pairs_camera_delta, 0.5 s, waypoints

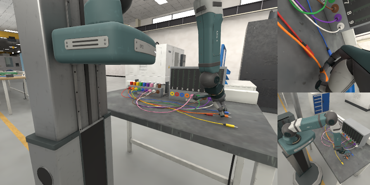R 431 123 650, 34 94 -6, 58 -16 80, 1, tips 18 35 106, 19 57 107, 7 43 64. Base. Camera 260, 0 -98 -20

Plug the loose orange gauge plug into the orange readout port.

position x=+0 y=-6 z=-1 rotation rx=-0.1 ry=-0.1 rz=+0.1 grip=-1 thumb thumb_x=+0 thumb_y=+4 thumb_z=-2 index index_x=+1 index_y=-3 index_z=-1 middle middle_x=+0 middle_y=+1 middle_z=-2 | base forward=+0 left=+0 turn_left=+0.0
